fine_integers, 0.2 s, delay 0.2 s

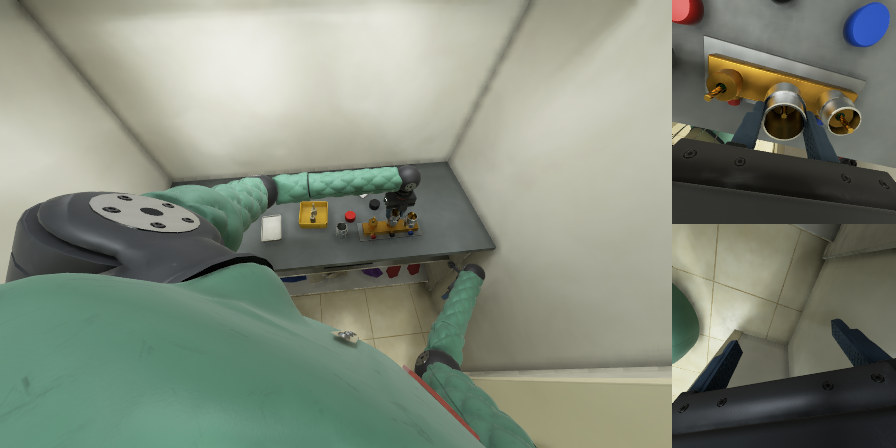R 732 -233 577, 0 0 -100, 95 -30 0, 110. L 727 154 917, 0 0 -100, 67 -74 -1, 46. Base. Head 34 55. Camera 124 43 1677, 46 31 -83, 56 -83 0
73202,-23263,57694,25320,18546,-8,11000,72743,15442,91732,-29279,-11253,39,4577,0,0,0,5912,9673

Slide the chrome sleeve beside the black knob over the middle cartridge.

73180,-23252,57701,25318,18545,-6,11000,72634,15487,88666,-29283,-11251,43,3597,-4,6,-1,5905,9670
